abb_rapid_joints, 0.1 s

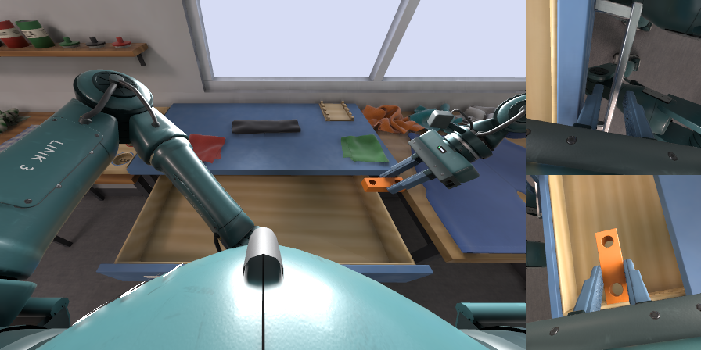R joints 91 87 -91 114 -58 74 -68, 367 -300 891, 1 57 -82, 100 0 1, 27. L joints 95 2 -121 132 -102 60 39, 166 15 736, -12 1 -99, -99 2 12, 28. Torso joints 287. Base. Head 0 49. Camera 108 0 1212, 66 0 -75, 0 -100 0
T_ROB_R: MoveAbsJ [90.8,86.6,-90.8,113.6,-58.3,74.4,-67.9], vmax, fine, tool0;
T_ROB_R: g_MoveTo 27.4;
T_ROB_L: MoveAbsJ [94.7,1.8,-120.6,132.0,-101.6,60.4,39.0], vmax, fine, tool0;
T_ROB_L: g_MoveTo 27.7;
Set_torso [286.7];
Set_base [0.0,0.0,0.0];
Set_head [0.1,48.8];

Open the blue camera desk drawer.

T_ROB_R: MoveAbsJ [89.8,85.0,-91.3,113.8,-59.2,72.2,-67.0], vmax, fine, tool0;
T_ROB_R: g_MoveTo 0.8;
T_ROB_L: MoveAbsJ [96.7,3.1,-118.4,133.5,-98.7,61.3,37.9], vmax, fine, tool0;
